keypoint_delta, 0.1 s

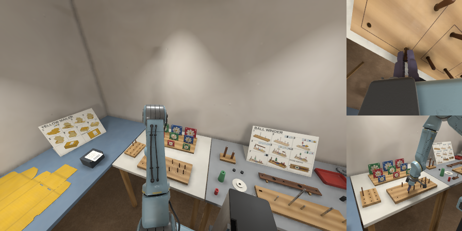R -157 752 579, -11 97 23, 90 0 43, 6. Base. Camera 817, 0 50 87, 100 0 0

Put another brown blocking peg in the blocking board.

R500506500506500503494500497 B500500500
